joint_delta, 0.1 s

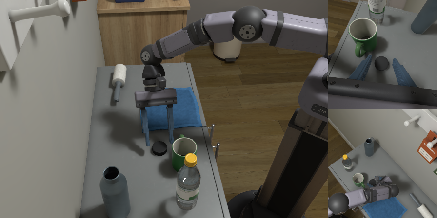R joints 70 76 49 34 74 -129, 370 -420 46, 42 41 -81, 70 -71 1, 66. Torso joints 861. Camera 885 -46 801, -59 -41 -69, -57 82 0

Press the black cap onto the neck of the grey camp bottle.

R500533476502492495500
